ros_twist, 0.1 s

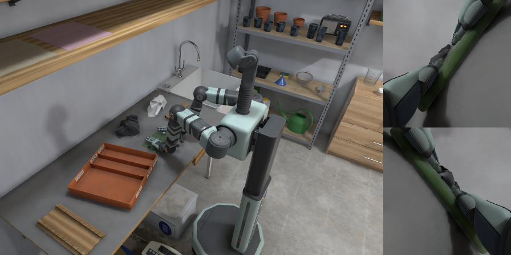R 574 -69 826, 43 8 -90, 88 17 44, 25, tips 47 87 63, 22 120 82, 4 129 86, -15 122 82. L 574 65 825, 41 -9 -91, -89 20 -42, 26, tips 47 -87 64, 22 -121 81, 3 -129 85, -14 -121 82. Base. Camera -281 1060 2039, 40 -67 -62, -85 -53 3

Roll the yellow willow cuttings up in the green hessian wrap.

right_twist: {linear: {x: -0.062, y: -0.006, z: 0.079}, angular: {x: 0.00, y: 0.00, z: 0.00}}
right_gripper: {position: 0.025}
right_thumb: {thumb_x: 0.000, thumb_y: 0.000, thumb_z: 0.000}
right_index: {index_x: 0.000, index_y: 0.000, index_z: 0.000}
right_middle: {middle_x: 0.000, middle_y: 0.000, middle_z: 0.000}
right_ring: {ring_x: 0.000, ring_y: 0.000, ring_z: 0.000}
left_twist: {linear: {x: -0.057, y: 0.004, z: 0.063}, angular: {x: 0.00, y: 0.00, z: 0.00}}
left_gripper: {position: 0.025}
left_thumb: {thumb_x: -0.001, thumb_y: -0.010, thumb_z: -0.009}
left_index: {index_x: 0.000, index_y: 0.000, index_z: 0.000}
left_middle: {middle_x: 0.000, middle_y: 0.000, middle_z: 0.000}
left_ring: {ring_x: 0.000, ring_y: 0.000, ring_z: 0.000}
cmd_vel: {linear: {x: 0.000, y: 0.000}, angular: {z: 0.00}}
